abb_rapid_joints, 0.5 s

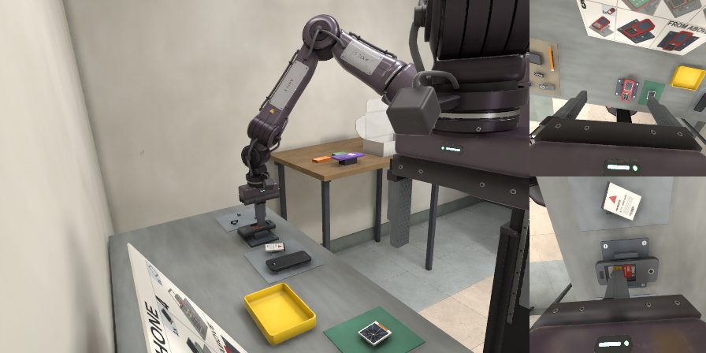R joints -28 133 -28 102 -22 26 -145, 360 -542 43, 0 0 -100, 100 -9 0, 0. L joints 133 19 -120 82 -84 41 145, 527 122 293, 0 0 -100, 0 -100 0, 110. Torso joints 730. Base. Camera 810 267 466, -48 -83 -29, -85 52 -7
T_ROB_R: MoveAbsJ [-27.8,133.3,-28.4,102.4,-22.3,25.7,-145.0], vmax, fine, tool0;
T_ROB_R: g_MoveTo 0.0;
T_ROB_L: MoveAbsJ [132.7,18.7,-119.7,81.8,-83.7,41.3,144.6], vmax, fine, tool0;
T_ROB_L: g_MoveTo 110.0;
Set_torso [730.4];
Set_base [0.0,0.0,0.0];

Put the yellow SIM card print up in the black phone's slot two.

T_ROB_R: MoveAbsJ [-26.9,133.2,-29.7,103.6,-22.1,25.0,-145.3], vmax, fine, tool0;
T_ROB_L: MoveAbsJ [132.8,18.6,-119.7,81.8,-83.8,41.4,144.6], vmax, fine, tool0;
